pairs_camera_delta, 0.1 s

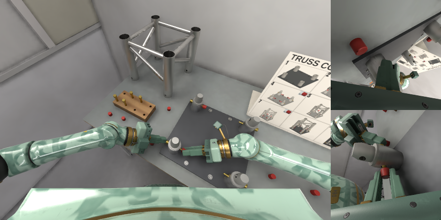R 82 162 496, -93 18 32, 32 -6 95, 17. L -10 123 523, 86 19 47, 35 -90 -27, 0. Base. Head 0 57. Camera 554, 0 -54 -84

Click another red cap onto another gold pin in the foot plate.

R: position x=-3 y=-1 z=+1 grip=-17 | L: position x=+5 y=+2 z=-1 rotation rx=-0.2 ry=+0.3 rz=+0.1 | base forward=+0 left=+0 turn_left=+0.0
